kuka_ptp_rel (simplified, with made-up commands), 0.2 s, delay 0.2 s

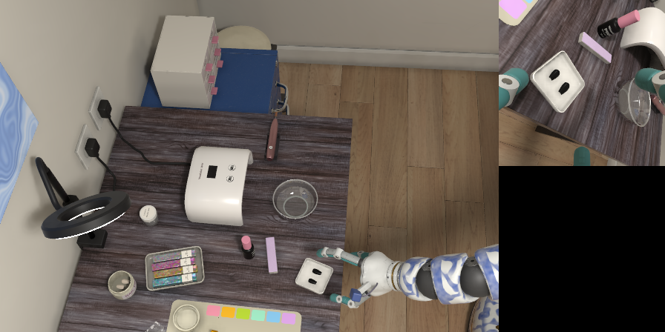R joints -6 4 -28 15 -103 -18 127, 727 123 86, 76 -27 -59, 0 -92 40, 105, tips 0 -61 147, 53 30 147, -52 30 147. Torso joints 699. Camera 732 661 1382, 15 -51 -85, -99 -14 -9

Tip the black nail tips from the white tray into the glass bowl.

PTP_REL {A1 1.24, A2 0.96, A3 1.18, A4 -1.12, A5 1.82, A6 -0.11, A7 2.19}
SET_thumb({thumb_x 0.0, thumb_y 1.2, thumb_z -0.2})
